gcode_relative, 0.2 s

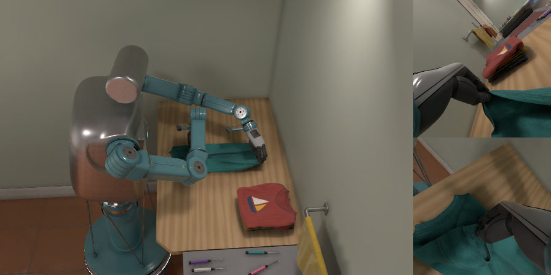R 362 95 802, -3 -47 -88, -4 88 -47, 0, tips 16 42 123, 22 56 125, 4 54 123. L 647 -34 848, 20 -36 -91, -31 86 -41, 0, tips 16 -36 126, 21 -51 126, 5 -50 126. Base. Camera 221 -1229 2220, 11 70 -71, 99 -14 2

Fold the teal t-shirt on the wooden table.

T1 G91 G1 X0.0 Y0.0 Z0.0 A0.0 B0.0 C0.0 S0.4
T2 G91 G1 X0.3 Y0.7 Z0.5 A-0.2 B-0.1 C-0.5 S0.0
